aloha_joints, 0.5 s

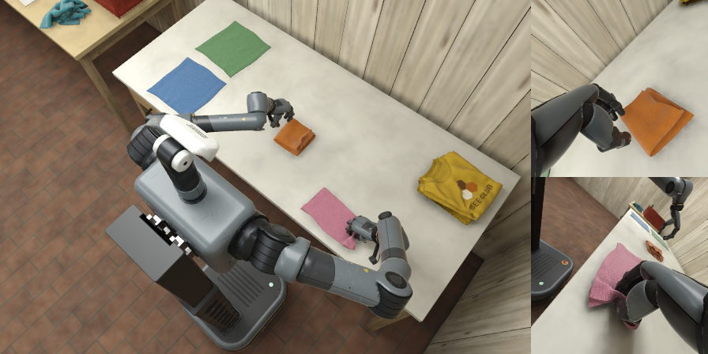R joints 38 79 -76 95 135 -40 -98, 418 -319 818, 2 6 -100, 11 99 6, 4, tips 18 42 119, 25 62 123, 6 64 123, -14 62 121. L joints 20 43 -42 103 21 -59 42, 586 179 902, 0 1 -100, -99 17 0, 32, tips 17 -22 124, 26 -70 125, 6 -71 124, -15 -71 121. Torso joints 763. Base. Camera -95 -410 2230, 30 32 -90, 66 -75 -4
[0.355, 0.750, -0.736, 1.794, 0.371, -1.027, 0.737, 0.33, 0.017, -0.022, 0.124, 0.026, -0.070, 0.125, 0.006, -0.071, 0.124, -0.015, -0.071, 0.121, 0.664, 1.382, -1.333, 1.663, 2.360, -0.690, -1.702, 0.04, 0.018, 0.042, 0.119, 0.025, 0.062, 0.123, 0.006, 0.064, 0.123, -0.014, 0.062, 0.121, 0.763, 0.000, 0.000, 0.000]

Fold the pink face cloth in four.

[0.357, 0.749, -0.736, 1.792, 0.372, -1.028, 0.736, 0.34, 0.017, -0.022, 0.124, 0.026, -0.070, 0.125, 0.006, -0.072, 0.125, -0.015, -0.071, 0.121, 0.669, 1.370, -1.341, 1.667, 2.344, -0.677, -1.684, 0.00, 0.021, 0.065, 0.107, 0.023, 0.043, 0.116, 0.006, 0.053, 0.120, -0.014, 0.058, 0.121, 0.763, 0.000, 0.000, 0.000]
